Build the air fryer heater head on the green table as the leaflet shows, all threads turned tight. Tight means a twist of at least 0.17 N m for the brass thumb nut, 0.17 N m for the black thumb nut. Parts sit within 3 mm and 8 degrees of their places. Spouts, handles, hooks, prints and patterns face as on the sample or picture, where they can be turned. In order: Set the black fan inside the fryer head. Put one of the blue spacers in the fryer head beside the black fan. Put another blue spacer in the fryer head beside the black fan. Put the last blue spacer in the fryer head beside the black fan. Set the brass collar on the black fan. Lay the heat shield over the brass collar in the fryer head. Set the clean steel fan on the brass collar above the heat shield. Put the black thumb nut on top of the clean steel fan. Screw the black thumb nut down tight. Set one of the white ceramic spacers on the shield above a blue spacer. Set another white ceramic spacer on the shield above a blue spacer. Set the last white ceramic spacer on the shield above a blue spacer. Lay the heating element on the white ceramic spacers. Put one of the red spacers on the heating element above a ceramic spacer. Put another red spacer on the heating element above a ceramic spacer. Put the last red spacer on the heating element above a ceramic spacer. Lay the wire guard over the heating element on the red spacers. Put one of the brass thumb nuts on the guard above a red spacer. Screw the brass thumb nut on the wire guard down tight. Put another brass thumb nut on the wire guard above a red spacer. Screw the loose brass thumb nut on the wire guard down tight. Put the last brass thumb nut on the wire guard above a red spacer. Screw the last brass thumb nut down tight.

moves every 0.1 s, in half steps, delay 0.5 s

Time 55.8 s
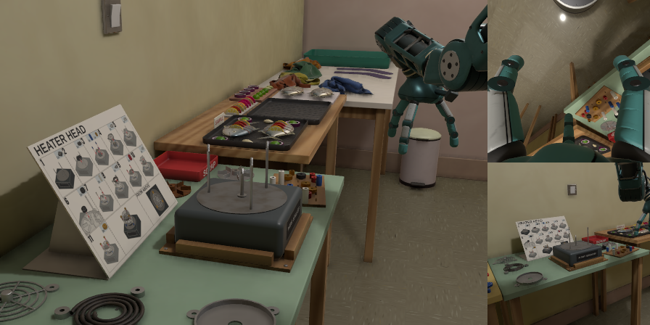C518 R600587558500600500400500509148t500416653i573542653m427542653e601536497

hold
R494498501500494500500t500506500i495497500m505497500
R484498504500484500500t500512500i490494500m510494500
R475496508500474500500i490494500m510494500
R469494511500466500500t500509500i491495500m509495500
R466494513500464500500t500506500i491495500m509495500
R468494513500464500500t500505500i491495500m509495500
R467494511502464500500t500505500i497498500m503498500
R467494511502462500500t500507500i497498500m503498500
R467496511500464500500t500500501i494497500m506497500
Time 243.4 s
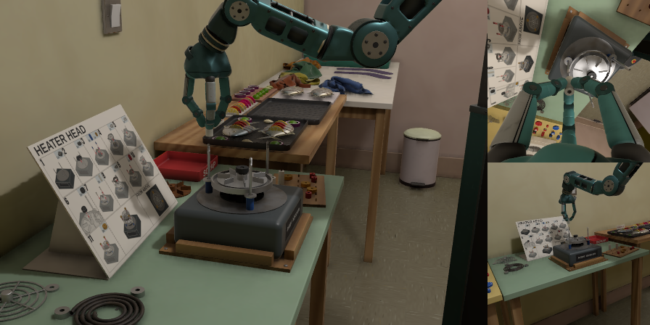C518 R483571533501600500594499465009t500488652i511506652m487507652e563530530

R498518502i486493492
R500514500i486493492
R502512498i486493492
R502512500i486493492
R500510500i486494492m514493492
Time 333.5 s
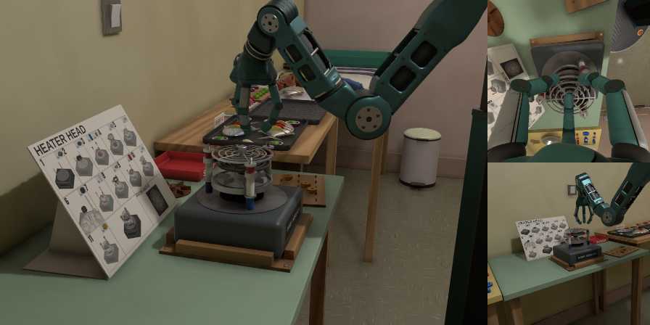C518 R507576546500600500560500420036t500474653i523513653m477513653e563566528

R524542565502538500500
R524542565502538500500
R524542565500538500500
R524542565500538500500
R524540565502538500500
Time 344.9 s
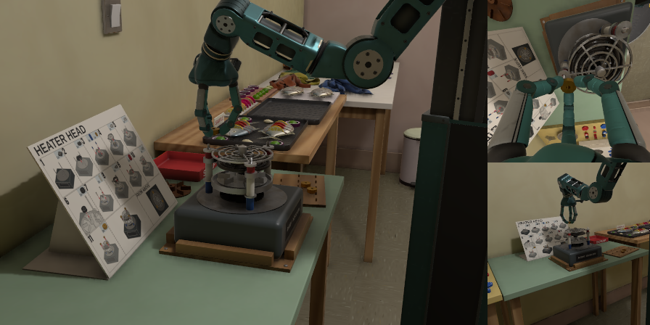C518 R486575533500600500555500417020t500481652i516509652m484509652e558537510

R495500497500468500500i491490494m510490494
R496500499500472500500i491490494m510490494
R496500501498478500500i491490494m510490494
Ri490490494m509490494
Ri490490494m509490494
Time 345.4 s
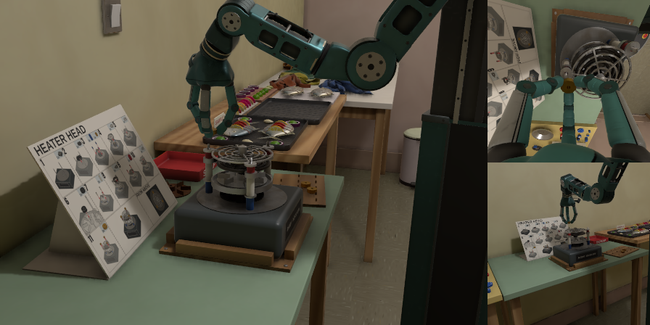C518 R484575533500600500579500439020t500481652i516509652m484509652e560538511

R500500498500500500500i490490494m509490494
Ri491490494m510490494
R500502500i491490494m509490494
R501510504i491490494m509490494
R501518508i491490494m509490494
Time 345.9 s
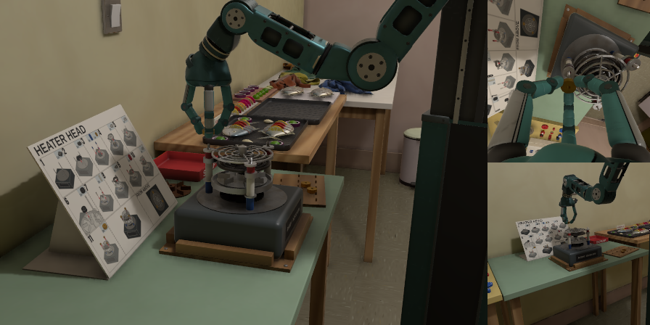C518 R483575532500600500591500457020t500482652i516509652m484509652e561538513

R501518506i491490494m509490494
R500516502502500500500i491490494m509490494
R500514500i491490494m509490494
R500514500i491490494m509490494
R502514500i491490494m509490494
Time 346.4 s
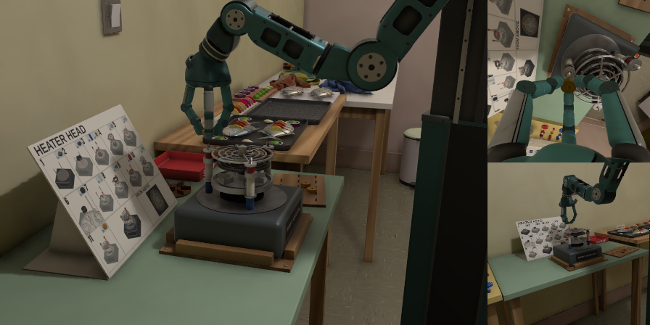C518 R483576532500600500591500458020t500482652i516509652m484509652e561539513

R502512500i491490494m509490494
R500506500i491490494m509490494
Ri491490494m509490494
Ri491490494m509490494
Ri491490494m509490494
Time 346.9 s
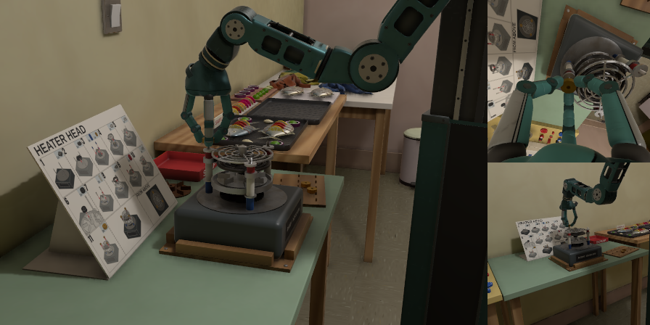C518 R483580533500600501591500458020t500482652i516509652m484509652e562539513

R500500500500510500500i491490494m509490494
R500500498500552500500i491490494m509490494
R500500498500592498500i491490494m509490494
R500500498500612500500i491490495m509490495
R500500498500616500500i491490495m509490495
R500500498500616500500i491490495m509490495
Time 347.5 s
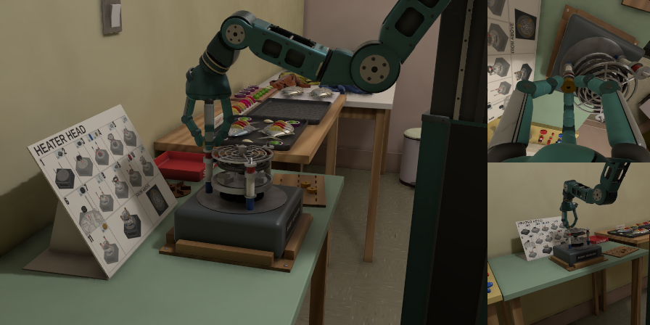C518 R483582533500600501591500458020t500481652i516509652m484509652e562539513

R498500500500616500500i491490494m509490494
R498500500502616498500i491490494m509490494
R498500500500616498500t500512494i491490494m509490494
R498500500500614500500t500511495i491490495m509490495
R500498500500604500500i491490495m509490495
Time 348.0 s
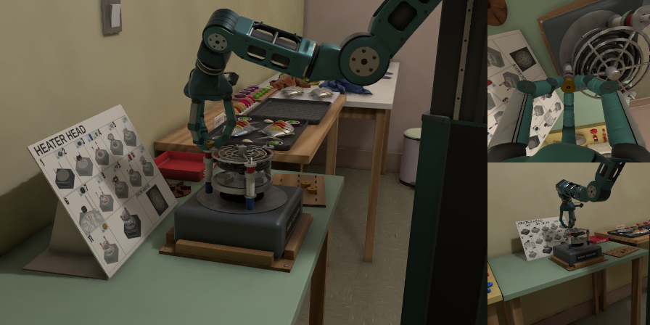C518 R483582533500600500536500407020t500481652i516509652m484509652e554535510

R500498500500568498500i491490495m508490495
Rt500512494i491490494m509490494
Ri491490494m509490494
Ri491490494m509490494
Rt500508496i493492496m507492496
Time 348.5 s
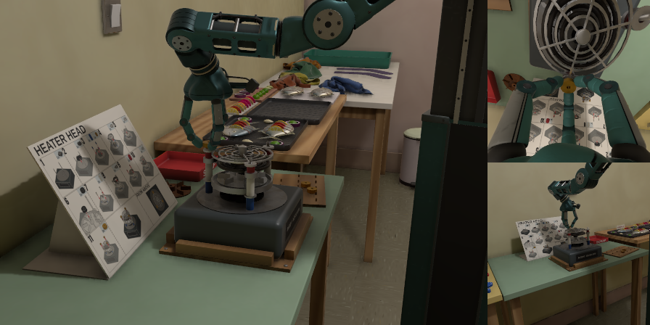C518 R483582534499600500438500422020t500481652i516509652m485509652e537518512

R502500500500498500500t500503499i498497499m502497499
R502500500500494500500t500499500i501500500m499500500
R502500500500484500500t500499500i501501500
R502500500500470500500t500498500i501501500m499501500
R502500500500438500500t500498500i502501500m498501500
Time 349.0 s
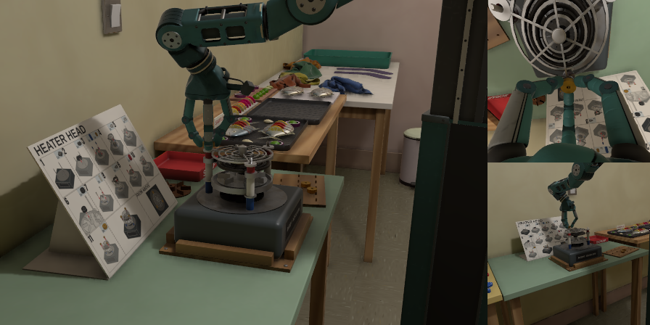C518 R483582534500600500417501444020t500482652i516509652m484509652e532509514

R500500498500408500500t500496500i503502500m497502500
R502500498500392500500
R502500500500390500500t500499500m497502500
R504500499500390500500t500499500
R502500500500390500500i501501500
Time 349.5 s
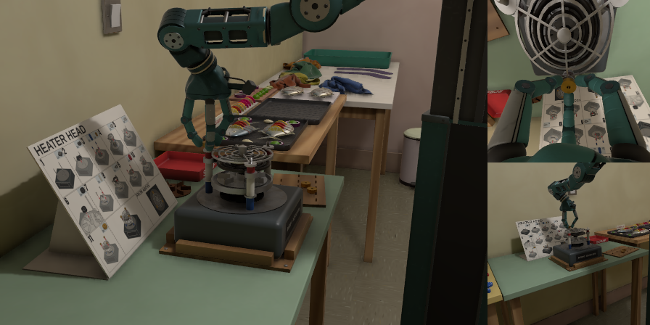C518 R483582534500600500425500434024t500479652i518510653m483510653e534513513

R502500502500388500500
R500500502500388500500
R500500502500390500500
R500500502500398502500
R500500502500434502500
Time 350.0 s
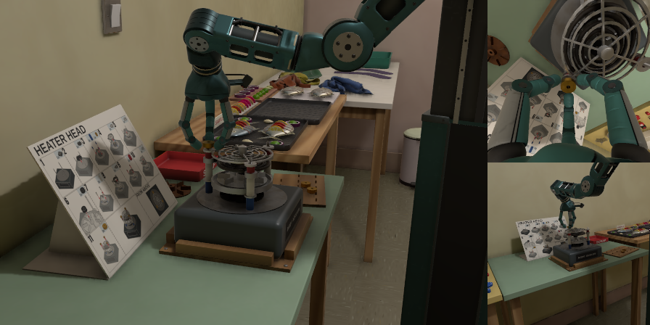C518 R483582533500600500507500400031t500476652i521512653m479512653e549531509

hold
R500500500500496500500
hold
Rt500502500i497498500m503498500
R502500500500502500500t500504500i495497500m505497500
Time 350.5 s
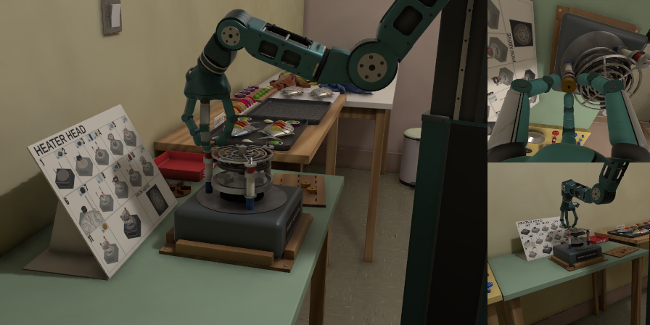C518 R483582533501600500587500451033t500475652i522512653m478512653e561539512

R502500500500504500500t500504500
R502500500500506500500t500504500i495497500m505497500
R500500500500506500500t500504500i495497500m505497500
R500500500500508498500t500499500i498499500m501500500
R500500500500516498500t500503498i495497497m505497497
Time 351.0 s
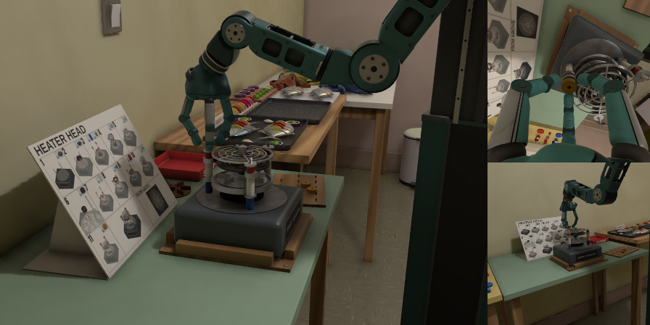C518 R483582534500600500592500461032t500476652i521512653m479512653e562539513

R500502500500552500500t500507497i491495495m510494495
R500502498500588500500i491495495m510494495
R500500498500606500500m510494495
R500500498500608500500t500508497i490494495m511494494
R500500500502610500500t500509496i489493494m512493493
